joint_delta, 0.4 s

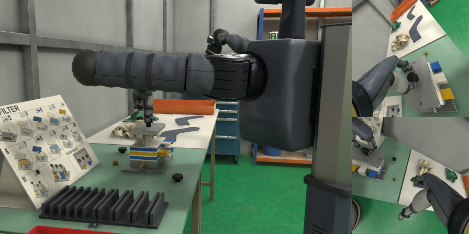R joints 93 39 -69 86 88 -84 19, 591 -151 291, -20 2 -98, 85 51 -16, 96, tips 15 -12 123, 21 106 124, 4 106 125, -13 107 122, -28 104 102. L joints 95 49 -94 107 76 -56 31, 560 137 180, -1 -1 -100, -84 54 0, 22, tips 15 -27 124, 25 -65 126, 6 -64 126, -10 -42 56, -22 -42 51. Torso joints 659. Base. Camera -500 791 398, 79 -59 -17, -59 -80 1

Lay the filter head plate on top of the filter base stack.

R500501500502500500501500t500500500i500500500 L494501498503491505505485t506460481i496523491m499520490r500500500l501501500 B500500500
